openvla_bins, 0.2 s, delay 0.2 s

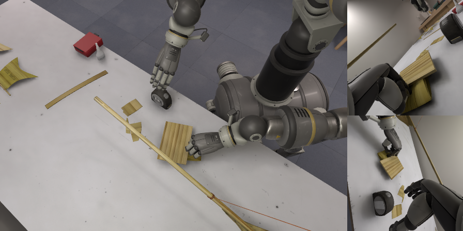R -30 -123 741, -35 35 87, -16 89 -43, 71, tips 12 -3 104, 18 81 105, 3 81 105, -11 82 102, -23 80 90. L 54 105 742, -42 50 76, 89 7 45, 0, tips 18 -37 67, 16 -33 101, 5 -36 62, -8 -33 55, -18 -32 50. Camera 1466, 1 -49 -87

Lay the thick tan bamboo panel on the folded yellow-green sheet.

126 132 126 114 155 141 225 128 128 128 128 128 128 128 128 128 128 128 128 128 128 128 128 128 128 128 128 128 0 128 128 128 128 129 127 128 128 128 128 128 128 128 128 128
